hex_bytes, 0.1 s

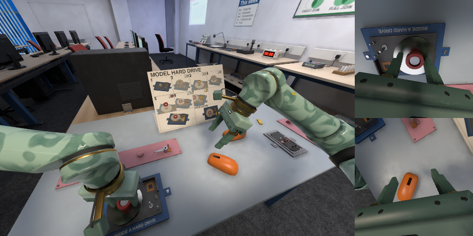R 138 310 299, -42 91 -1, -3 0 100, 75. L -147 383 120, 0 100 0, -100 0 -4, 47. Base. Camera 429, 0 61 79, 100 0 0

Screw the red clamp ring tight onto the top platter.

8008008008008008005198068027FD7FA7FE57D91B800800800
